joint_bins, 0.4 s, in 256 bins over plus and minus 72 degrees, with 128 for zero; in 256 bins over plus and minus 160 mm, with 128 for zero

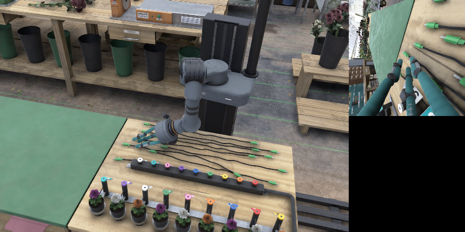R joints 32 -51 55 130 -101 64 18, 490 -234 844, 14 -81 -57, -90 13 -41, 26. Torso joints 734. Base. Camera 1415 286 1861, -73 -27 -63, -36 93 2

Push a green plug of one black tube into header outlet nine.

131 128 129 128 124 128 129 52 128 128 128 128
